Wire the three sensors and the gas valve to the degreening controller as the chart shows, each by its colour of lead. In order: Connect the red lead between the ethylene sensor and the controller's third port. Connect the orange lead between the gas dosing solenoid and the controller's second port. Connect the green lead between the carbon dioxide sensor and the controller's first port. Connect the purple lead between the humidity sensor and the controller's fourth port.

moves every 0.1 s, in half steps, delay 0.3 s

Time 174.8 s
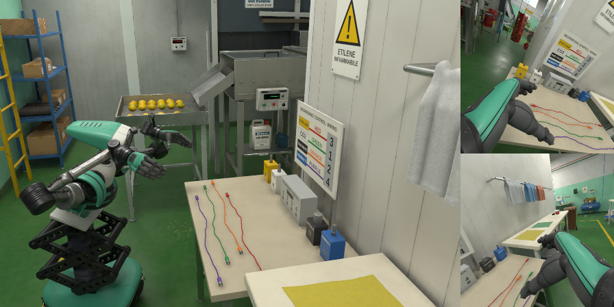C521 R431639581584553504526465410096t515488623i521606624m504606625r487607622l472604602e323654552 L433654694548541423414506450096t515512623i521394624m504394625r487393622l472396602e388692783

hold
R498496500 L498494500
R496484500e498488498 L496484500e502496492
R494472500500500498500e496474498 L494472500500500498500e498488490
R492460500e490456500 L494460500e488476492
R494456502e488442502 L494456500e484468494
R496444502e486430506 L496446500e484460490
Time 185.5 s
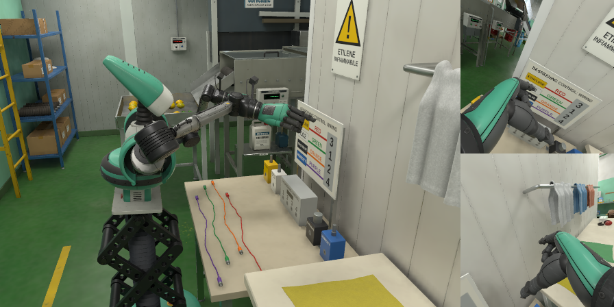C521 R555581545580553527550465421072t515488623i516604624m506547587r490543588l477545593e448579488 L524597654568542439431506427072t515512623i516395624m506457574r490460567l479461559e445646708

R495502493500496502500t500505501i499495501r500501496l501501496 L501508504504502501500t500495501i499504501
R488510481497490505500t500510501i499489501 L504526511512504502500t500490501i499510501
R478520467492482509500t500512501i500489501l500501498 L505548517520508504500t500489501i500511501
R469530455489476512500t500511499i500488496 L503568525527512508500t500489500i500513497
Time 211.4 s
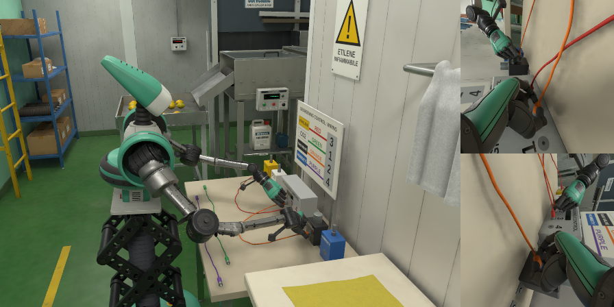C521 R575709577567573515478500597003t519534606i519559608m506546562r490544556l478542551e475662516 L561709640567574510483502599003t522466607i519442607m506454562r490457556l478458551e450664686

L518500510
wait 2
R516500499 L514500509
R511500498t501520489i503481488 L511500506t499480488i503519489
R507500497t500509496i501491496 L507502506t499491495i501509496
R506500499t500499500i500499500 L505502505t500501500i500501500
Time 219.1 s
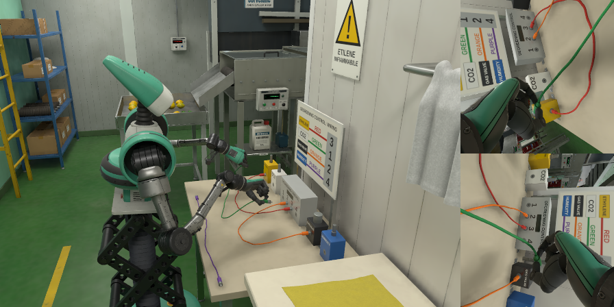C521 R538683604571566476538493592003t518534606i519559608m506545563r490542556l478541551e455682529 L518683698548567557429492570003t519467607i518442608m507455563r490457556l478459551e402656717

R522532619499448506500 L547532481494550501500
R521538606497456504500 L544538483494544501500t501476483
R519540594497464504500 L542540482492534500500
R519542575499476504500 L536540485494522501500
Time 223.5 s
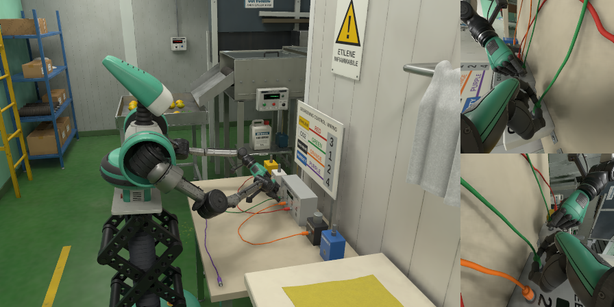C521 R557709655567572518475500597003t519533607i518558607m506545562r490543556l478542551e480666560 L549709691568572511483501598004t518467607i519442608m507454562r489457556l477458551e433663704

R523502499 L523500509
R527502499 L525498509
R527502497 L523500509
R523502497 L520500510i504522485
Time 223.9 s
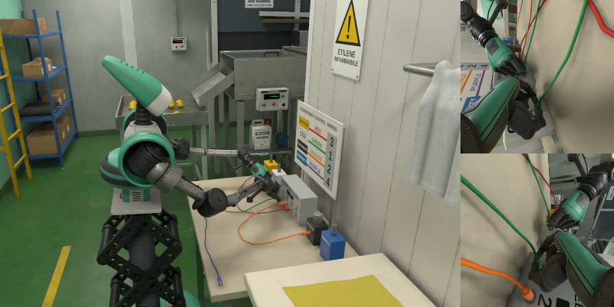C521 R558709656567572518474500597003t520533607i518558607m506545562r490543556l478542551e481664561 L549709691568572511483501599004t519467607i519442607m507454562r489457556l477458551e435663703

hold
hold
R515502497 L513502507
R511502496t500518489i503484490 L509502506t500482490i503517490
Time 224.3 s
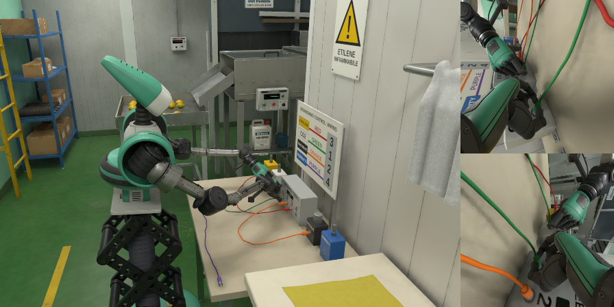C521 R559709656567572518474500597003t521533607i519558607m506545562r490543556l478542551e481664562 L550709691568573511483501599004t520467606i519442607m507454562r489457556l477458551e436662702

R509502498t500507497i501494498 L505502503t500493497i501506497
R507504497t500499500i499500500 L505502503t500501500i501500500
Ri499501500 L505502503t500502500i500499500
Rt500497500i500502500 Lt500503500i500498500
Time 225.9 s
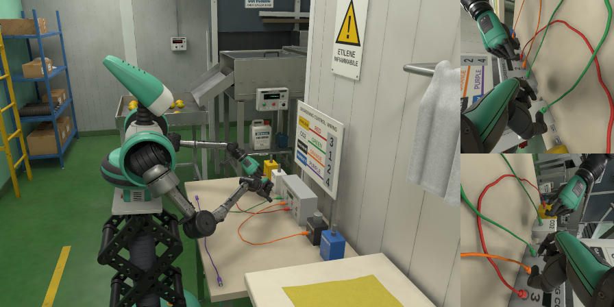C521 R542698634570571507501490599015t517526606i518568608m506543574r490540564l478540558e461681537 L530698688554577534457490590015t517474606i518432607m507457574r490459564l478460557e414655717

R439500379496544499500e395512456 L420498481500458498500
R439502379496542499500e395504456 L422502484500460498500l501500501
R442504378496540501500 L423506486502460498500
R444508376496540501500 L423508486502460498500
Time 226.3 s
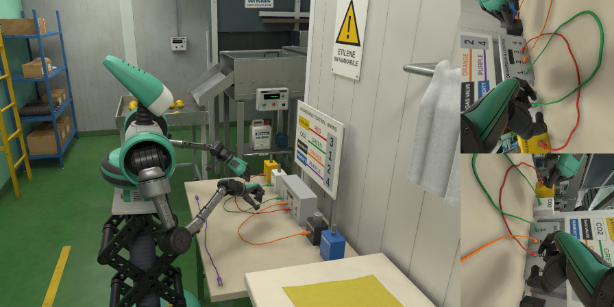C521 R530696608569571484533489594015t517526606i518568608m506543574r490540566l479539559e440686526 L513696684541576550431491572015t517474606i518432607m507457574r490460566l478461559e402656717

R444510374496540501500 L426510485502462498500
R447512373496540501500 L428512485502462498500
R459516371495540503500 L431514488502460498500
R472518370495542503500 L435518489503458496500
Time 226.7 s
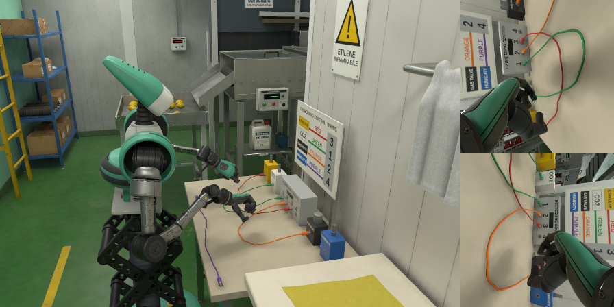C521 R518697583561571465557490581015t517526606i518568608m506543574r490540566l479539560e420682515 L496697681528576559414492550015t517474606i518432607m507457574r490460566l479461560e394660714

R478522369495544503500 L437522489505456497500
R478524369495546503500 L437526487505456497500
R468526371495546503500 L429528485505456497500
R456526377495546503500 L422530484505456497500
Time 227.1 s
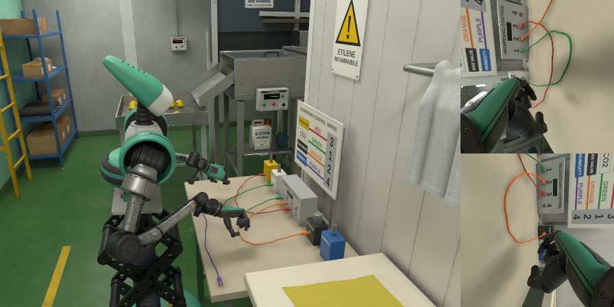C521 R510700556548571449578492563015t517526606i518568608m506543574r490540566l479539560e405675508 L482700678513575565403495524015t517474606i518432607m507457574r490460566l479461560e388667707

R449526393495538505500 L423528486504462499500
R449526412495530505500 L431528488506470499500e475512472
R451526431497522504500 L449528489506480499500
R454524448497516504500 L465524493504486499500
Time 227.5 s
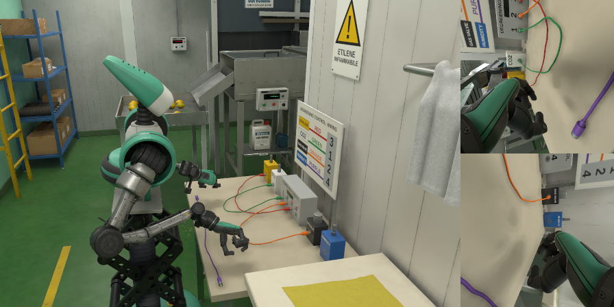C521 R503705530529571436593495536015t517526606i518568608m506543574r490540566l479539560e392669509 L467705676494573568400498494015t517474606i518432607m507457574r490460566l479461560e381673697

R462518466 L478520496
R473514482499504504500 L486514497502498500500
R485508493500502502500 L494508499502500500500
hold
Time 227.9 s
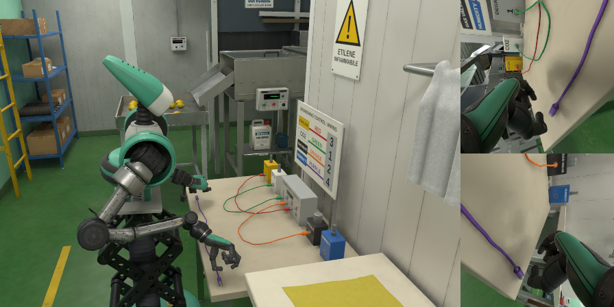C521 R493710517518571432597498524015t517526606i518568608m506543574r490540566l479539560e383662510 L457710674486571569402500480015t517474606i518432607m507457574r490460566l479461560e378674695

hold
hold
R492510498t500501500i500498500 L496510499t500499500i500501500
R487520495t500504499i500496498m500500499r500501499l500500499 L492520498498500500500t500495499i500504499m500500498r500500499l500500498
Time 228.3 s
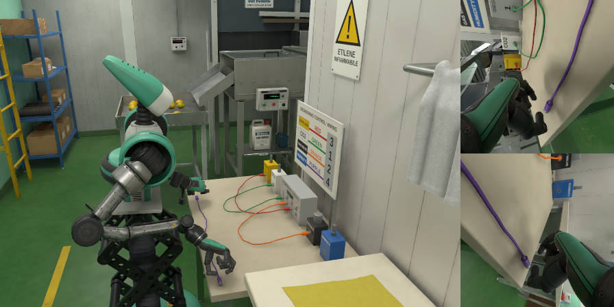C521 R490711515517571431597499522015t517526606i518568608m506543574r490540566l479539560e382661510 L456711674486571569402500480015t517474606i518432607m507457574r490460566l479461560e378673695

R488528498t500502499i500498499m500501500r500501500l500500499 L494528501t500498500i500501500m500499500r500499500l500500499
R496528499500502500500t500501500i500501500l500500501 L498530502t500494498i500505498m500500498r500500498l500500498
R500524500i500501501m500500501r500500501l500500501 L500526500t500501501i500499501m500500501r500500501l500500501
R500518500e505504497 L500518498
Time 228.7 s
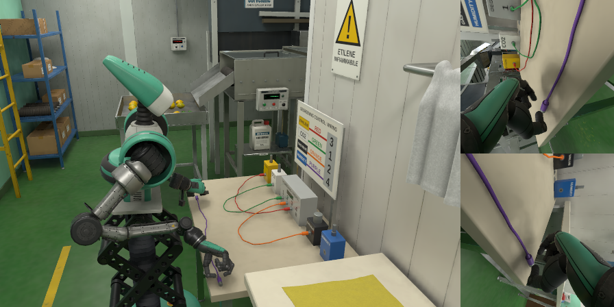C521 R489715515517571431597499522011t517528606i518565607m506543573r490540565l479539559e380660511 L455715674486571569402500480011t517471606i518434607m507457573r490460565l479461559e377673695

Re503500495 L500510500t500503501
hold
hold
Lt501502501
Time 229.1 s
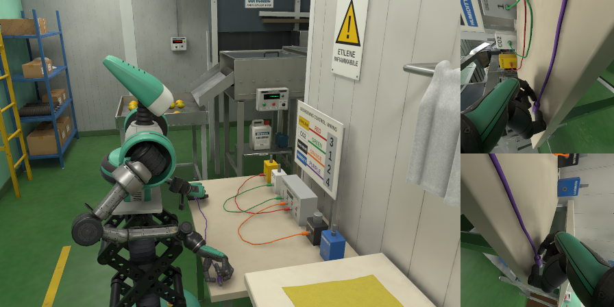C521 R489718515516571431598499522012t517528606i518566607m506543574r490540566l479539560e381662512 L455718674486571569402500480011t517471606i518434607m507457574r490460566l479461559e377674694

Rt500502500i500498500 Lt501499501i500502501
R502502500t500505500i500495500 L500500498t500496501i500504501
R502500500 L501498496t501496501
Ri501495500 Li501505500
Ri501495500 L500500498t501498500i501505500
Ri500495500 Li501505500
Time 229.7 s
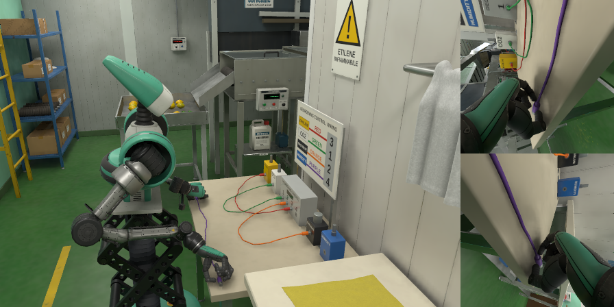C521 R489718515516571431598499522008t517530606i518564608m506543574r490540566l479539560e381662512 L455718673486571569402500480009t517470607i518436608m507457574r490460566l479461560e377674694

Rt500502500i500495500 Lt500498500i500505500
Rt501502498i501497498m500500499r500500499l500500499 Lt500498498i500504498
R500498500500500502500t502512494i502489493m500500497r500500497l500500498 L502498500t501488493i502512492m500500497r500500497l500500498
R506482501495500505500t503520488i504482487l501500497 L506482501504500501500t503480487i504518486l501500497
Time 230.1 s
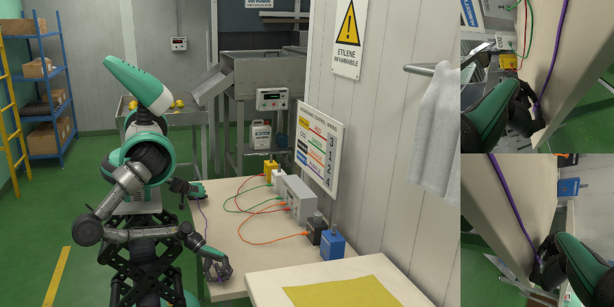C521 R489718515516571431598499522004t517532606i518560608m506543574r490540566l479539560e381662512 L455718673486571569402500480004t517468607i518440608m507457574r490460566l479461560e377674694

R518460504493498507500m500500497r500500497 L516460501506500499500t502483490i503516489m500500497r500500497
R543438509490500508500t502518490i504483490m500500497r500500497l501501497 L539438500508500500500t502488493i503512492m500500497r500500497l501499497
R569426514490498508500t501513493i502487493m500500497r500500497 L562424498508502502500t500491495i501509494m500500497r500500497e538536463
R586420520492492509500t500512494i502488494m500500497r500500497l501500498 L585418493506508501500t501492496m500500497l500500498e556540456
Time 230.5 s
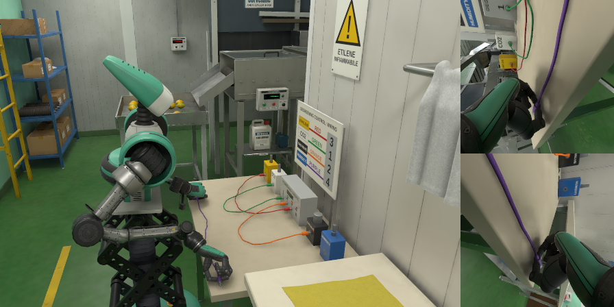C521 R490716515515569430598501522003t518533606i518559607m507543572r490540564l479539558e383663511 L456716673486570570402500480003t518467606i518441608m507457571r490460564l479461557e378675693

R590424521493482507500t500511494i502489494m500500497r500500497l500500498 L599422488504518501500t501491496i498510494m500500497r500500497l500500498
R589432523493468507500t501513493i503487493m500500497l500500498 L602432482504534499500t502489494i502513492m500500497l500500498
R589444523493454507500t501516491i503485491m500500497r500501497l500500498 L599444476502546500500t502486492i503515491m500500497r500499497l500499498
R591450523493446505500t502518490i503483489m500500497l500501498 L601452468500554500500t502484490i503517489m500500497l500499498
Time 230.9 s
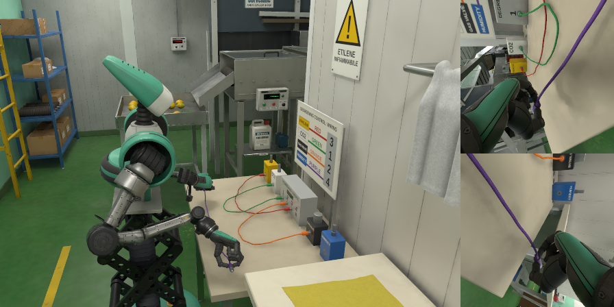C521 R503701518514566426596508525003t518533606i518559608m507543568r490540560l479540555e401673507 L469701673488567573401500484003t518466606i518441608m507457568r490460561l479460555e389682686

R593458523493446503500t503519489i500482487m500501498 L605458458498556500500t502481488i503519487m500499498
R593466525495446503500t505521487i503479484m500501498r499501499 L607466449498556498500t502479487i503521485m500499498r499499499
R591472525497444504500t505523486i505478483m500501499l500501499 L606474440498554500500i504521485m500499499l500499499
R587480524499444504500t504523485m500501499r500501499 L604482434498554500500t502477485i504523484m500499499r500499499e573488505
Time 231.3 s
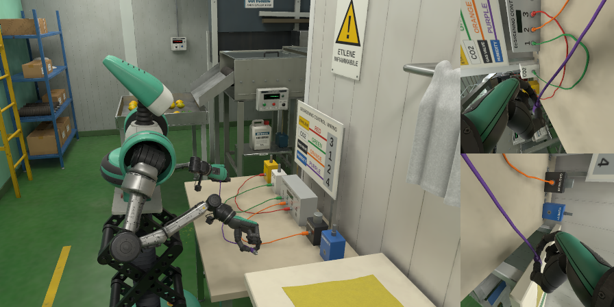C521 R522689523534562430583514553002t516534606i519559609m507543564r490541557l479540552e419670498 L491689668512566574401500516003t518466606i519441608m507457564r490459558l478459552e403682688

R583486523499446504500r500501499 L599488427496554499500r500499499e573484505
R577494524499446504500 L594496421496556501500
R573502523501446504500 L591504417496556501500
R567510520503444505500 L587514414496556501500
